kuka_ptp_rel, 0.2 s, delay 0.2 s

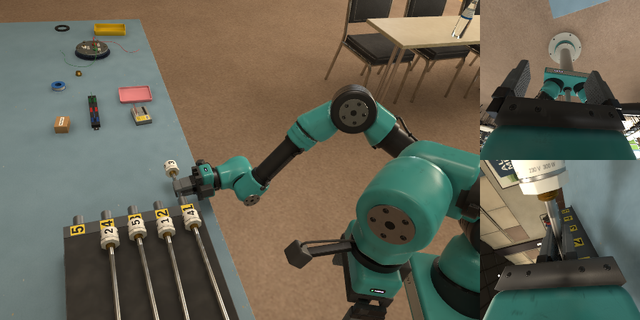R joints 10 56 92 -43 -50 -84, 850 -278 75, 89 43 -11, -12 -2 -99, 11. L joints -27 12 99 -18 79 32, 500 175 409, 0 0 -100, 0 -100 0, 94. Camera 688 477 896, 0 -75 -67, -99 -10 11

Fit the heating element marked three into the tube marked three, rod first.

R: PTP_REL {A1 2.83, A2 1.73, A3 -6.08, A4 -6.38, A5 1.35, A6 5.79}
R: GRIP(0.0)
